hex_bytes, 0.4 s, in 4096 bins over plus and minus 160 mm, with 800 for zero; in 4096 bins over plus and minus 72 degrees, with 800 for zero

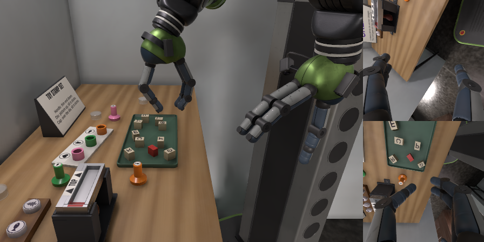R -21 220 528, 11 99 -13, 94 -6 33, 29, tips 0 -24 145, 12 22 147, -12 22 147. L 160 213 356, -47 86 -20, 79 51 34, 126, tips 0 75 145, 12 -74 147, -12 -74 147. Base. Camera 370, 1 44 90, 100 -2 0

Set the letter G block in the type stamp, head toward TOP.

8767C7AFB800800800C4C8008008008008008008008008007FE7FD803800800800000800800800800800800800800800800800800
